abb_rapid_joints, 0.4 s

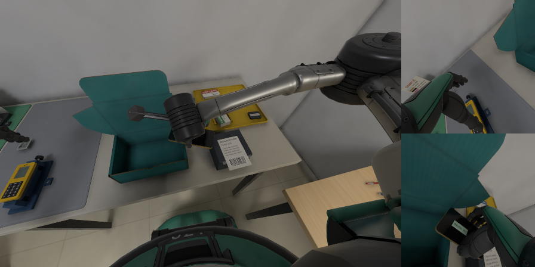R joints 99 29 -98 130 -127 102 -62, 389 -32 117, 0 0 -100, 95 -31 1, 65, tips 15 8 125, 21 88 126, 4 88 125, -12 85 122, -28 84 109. L joints -7 36 48 131 57 -98 -4, 358 442 151, 0 0 -100, -100 0 0, 96, tips 15 12 123, 21 -106 124, 4 -106 125, -13 -107 122, -28 -104 102. Torso joints 233. Base. Head -9 47. Camera 137 -12 473, 57 -11 -81, -16 -99 2
T_ROB_R: MoveAbsJ [99.0,29.2,-98.3,130.4,-127.0,101.9,-62.3], vmax, fine, tool0;
T_ROB_R: g_MoveTo 65.2;
T_ROB_R: Set_thumb [15.1,7.7,124.9];
T_ROB_R: Set_index [20.7,87.7,125.5];
T_ROB_R: Set_middle [3.7,88.1,125.4];
T_ROB_R: Set_ring [-12.4,84.6,121.6];
T_ROB_R: Set_little [-27.7,84.1,108.9];
T_ROB_L: MoveAbsJ [-7.3,35.8,48.1,131.3,56.6,-97.6,-3.9], vmax, fine, tool0;
T_ROB_L: g_MoveTo 96.0;
T_ROB_L: Set_thumb [15.0,12.0,123.1];
T_ROB_L: Set_index [21.1,-105.6,124.2];
T_ROB_L: Set_middle [4.0,-106.2,125.3];
T_ROB_L: Set_ring [-12.6,-106.9,121.5];
T_ROB_L: Set_little [-28.2,-104.4,102.2];
Set_torso [232.7];
Set_base [0.0,0.0,0.0];
Set_head [-9.1,46.6];

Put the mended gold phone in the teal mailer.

T_ROB_R: MoveAbsJ [98.7,13.2,-98.0,119.4,-128.6,94.5,-71.3], vmax, fine, tool0;
T_ROB_R: g_MoveTo 50.7;
T_ROB_R: Set_thumb [14.1,23.7,123.9];
T_ROB_R: Set_index [21.2,76.3,125.4];
T_ROB_R: Set_middle [3.9,82.6,124.9];
T_ROB_R: Set_ring [-12.4,83.8,121.6];
T_ROB_L: MoveAbsJ [-7.3,35.7,48.1,131.3,56.6,-97.6,-3.9], vmax, fine, tool0;
Set_base [-0.2,0.0,0.0];
